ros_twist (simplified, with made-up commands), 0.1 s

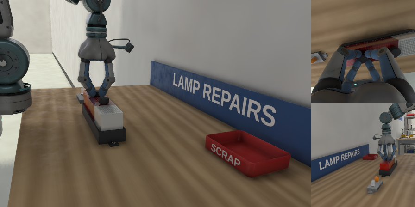R 461 -21 946, 0 0 -100, -82 -57 0, 19, tips 0 -19 156, 19 0 157, 0 20 157, -20 0 157. Base. Camera 340 -815 1130, 36 90 -27, 93 -36 5

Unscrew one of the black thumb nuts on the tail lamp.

twist: {linear: {x: 0.006, y: 0.003, z: 0.000}, angular: {x: -0.01, y: 0.01, z: 1.04}}
gripper: {position: 0.004}
thumb: {thumb_x: 0.000, thumb_y: 0.000, thumb_z: 0.000}
index: {index_x: 0.000, index_y: 0.000, index_z: 0.000}
middle: {middle_x: 0.000, middle_y: 0.000, middle_z: 0.000}
ring: {ring_x: 0.000, ring_y: 0.000, ring_z: 0.000}
cmd_vel: {linear: {x: 0.000, y: 0.000}, angular: {z: 0.00}}
